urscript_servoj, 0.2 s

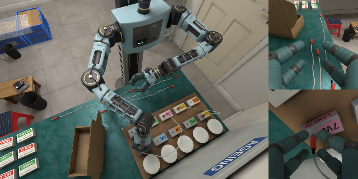R joints 81 41 -85 71 65 -77 -26, 640 -307 73, 31 -18 -93, 51 86 0, 13, tips 19 -15 131, 19 15 131, -19 15 131, -19 -15 131. L joints 84 19 -94 109 96 -20 74, 350 -208 190, -8 -91 -40, -99 10 -2, 28, tips 19 22 131, 19 -22 131, -19 -22 131, -19 22 131. Torso joints 644. Base. Camera 660 -373 816, -41 22 -88, 45 89 2
servoj([1.4120, 0.7157, -1.4780, 1.2471, 1.1308, -1.3464, -0.4600]) # right
rq_move(225) # right
set_thumb([0.019, -0.015, 0.131]) # right
set_index([0.019, 0.015, 0.131]) # right
set_middle([-0.019, 0.015, 0.131]) # right
set_ring([-0.019, -0.015, 0.131]) # right
servoj([1.4678, 0.3294, -1.6426, 1.8942, 1.6740, -0.3473, 1.2923]) # left
rq_move(191) # left
set_thumb([0.019, 0.022, 0.131]) # left
set_index([0.019, -0.022, 0.131]) # left
set_middle([-0.019, -0.022, 0.131]) # left
set_ring([-0.019, 0.022, 0.131]) # left
set_torso([0.644])
set_base([0.000, 0.000, 0.0000])

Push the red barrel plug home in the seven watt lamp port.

servoj([1.4041, 0.7068, -1.4791, 1.2232, 1.1281, -1.3321, -0.4708]) # right
rq_move(245) # right
set_thumb([0.019, -0.011, 0.131]) # right
set_index([0.019, 0.010, 0.131]) # right
set_middle([-0.019, 0.009, 0.131]) # right
set_ring([-0.019, -0.010, 0.131]) # right
servoj([1.4676, 0.3294, -1.6430, 1.8942, 1.6732, -0.3466, 1.2923]) # left
set_middle([-0.019, -0.022, 0.132]) # left
set_base([0.000, 0.000, -0.0001])
